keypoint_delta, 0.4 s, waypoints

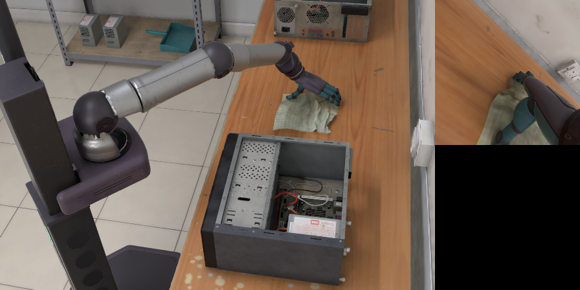R 244 1256 1505, 1 100 0, 99 -1 -15, 96, tips 14 -35 106, 21 129 108, 4 131 107, -13 130 105, -30 123 86. Camera 1252, -5 69 72, 100 7 0

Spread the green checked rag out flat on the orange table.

R503502500501500498501500500t501499500i500501499m500501500r500501499l500502497
